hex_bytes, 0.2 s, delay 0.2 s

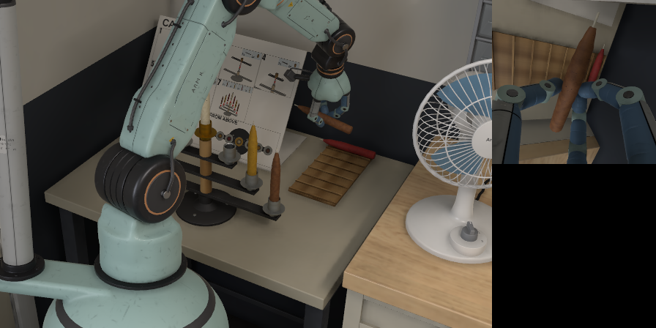R 211 886 1553, 6 95 30, 69 -26 68, 14, tips 0 -22 146, 12 7 142, -1 9 145. Base. Camera 1039, 1 55 83, 100 -2 0

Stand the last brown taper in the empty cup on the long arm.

9A97087057288A2976FF1800800800800800800800800800800800800
